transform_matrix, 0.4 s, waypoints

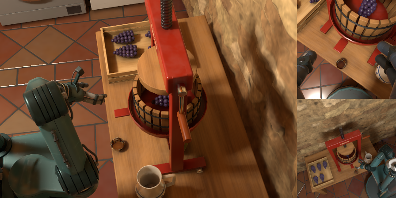R 260 294 991, 65 37 -67, 58 -80 12, 76, tips 0 -46 122, 10 45 123, -10 44 123. Camera 347 -553 2137, 6 56 -82, 98 -17 -4
matrix: 0.495 0.581 0.646 0.260 0.466 -0.805 0.367 0.294 0.733 0.119 -0.669 0.991; gripper: 0.076; thumb: 0.000 -0.046 0.122; index: 0.010 0.045 0.123; middle: -0.010 0.044 0.123

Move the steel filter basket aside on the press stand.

matrix: 0.494 0.581 0.646 0.259 0.467 -0.805 0.367 0.293 0.733 0.120 -0.669 0.896; thumb: 0.000 -0.045 0.122
